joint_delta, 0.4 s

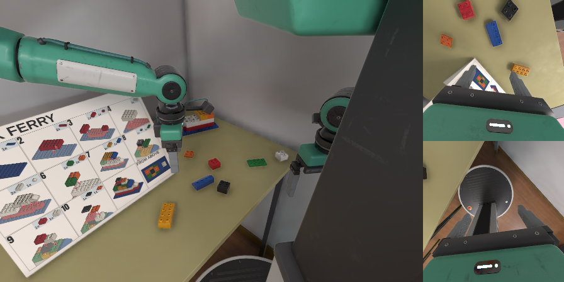R joints -37 16 -40 126 -12 -88 41, 124 -102 108, 0 0 -100, 0 -100 0, 110. L joints 27 55 -87 125 31 -74 -15, 270 229 118, 1 1 -100, -100 5 -1, 80. Torso joints 857. Base. Camera -204 190 491, 82 -11 -56, -12 -99 1

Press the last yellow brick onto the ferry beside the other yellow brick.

L408543445512367560510500 B500500500
